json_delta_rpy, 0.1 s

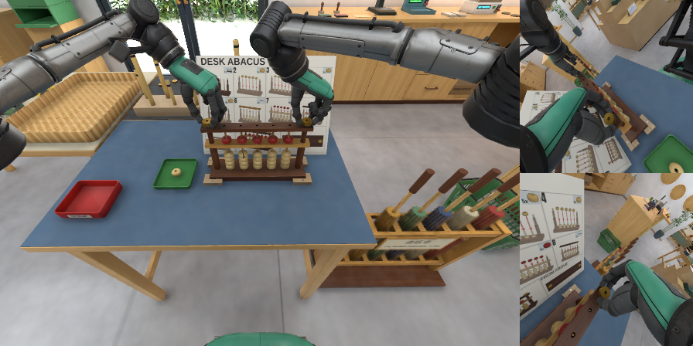R 601 -114 191, -1 0 -100, 28 -96 0, 20, tips 16 30 125, 24 64 126, 7 67 126, -10 40 66, -21 39 60. L 598 134 192, -1 0 -100, 25 97 0, 20, tips 15 -29 124, 24 -65 126, 7 -64 126, -10 -40 66, -21 -39 59. Base. Camera 159 0 474, 67 0 -74, 0 -100 0

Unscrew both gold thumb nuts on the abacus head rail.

{"right": {"position": {"x": 0.0, "y": -0.9, "z": -0.4}, "rotation": {"roll": 0.0, "pitch": 0.1, "yaw": 9.7}, "grip": 0.03, "thumb": {"thumb_x": 0.2, "thumb_y": 3.5, "thumb_z": -0.3}, "index": {"index_x": -0.2, "index_y": -1.9, "index_z": -0.4}, "middle": {"middle_x": 0.0, "middle_y": -1.5, "middle_z": -0.3}}, "left": {"position": {"x": 0.2, "y": 0.5, "z": -0.5}, "rotation": {"roll": 0.6, "pitch": 0.1, "yaw": 9.5}, "grip": 0.03, "thumb": {"thumb_x": 1.0, "thumb_y": -5.9, "thumb_z": -1.6}, "index": {"index_x": 0.0, "index_y": 2.9, "index_z": -0.3}, "middle": {"middle_x": 0.1, "middle_y": 2.0, "middle_z": -0.7}}}
